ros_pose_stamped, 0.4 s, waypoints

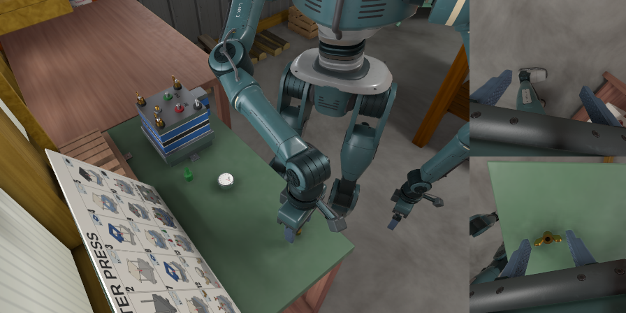R 506 64 887, 0 0 -100, 98 -22 0, 57. L 97 327 495, -1 -1 -100, 99 -17 -1, 110. Camera 853 134 1533, -55 -35 -75, -46 88 -7
right_pose: {position: {x: 0.5064, y: 0.0637, z: 0.8868}, orientation: {x: 0.782, y: 0.624, z: -0.001, w: 0.001}}
right_gripper: {position: 0.0574}
left_pose: {position: {x: 0.0967, y: 0.3274, z: 0.4952}, orientation: {x: 0.765, y: 0.644, z: -0.005, w: 0.001}}
left_gripper: {position: 0.1100}

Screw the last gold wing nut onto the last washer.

right_pose: {position: {x: 0.5062, y: 0.0637, z: 0.8851}, orientation: {x: 0.783, y: 0.622, z: -0.001, w: 0.001}}
left_pose: {position: {x: 0.0966, y: 0.3275, z: 0.4952}, orientation: {x: 0.765, y: 0.644, z: -0.005, w: 0.001}}
